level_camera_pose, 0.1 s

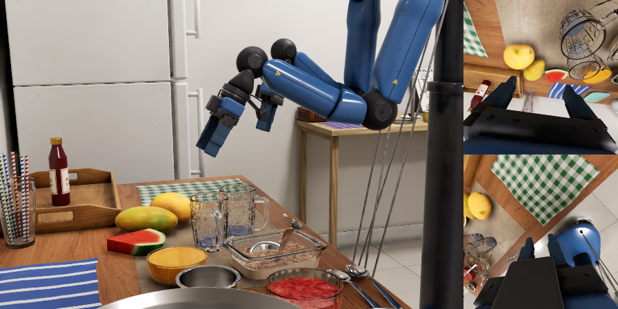R 88 211 1552, -28 95 -14, 35 24 90, 31. L -62 215 1240, -49 86 -15, 24 -3 -97, 94. Base. Camera 1176, 0 18 98, 100 2 0
R522553638472595486535524590031 L485554560451586485524497403094 B500500500

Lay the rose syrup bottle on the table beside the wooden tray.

B534501447
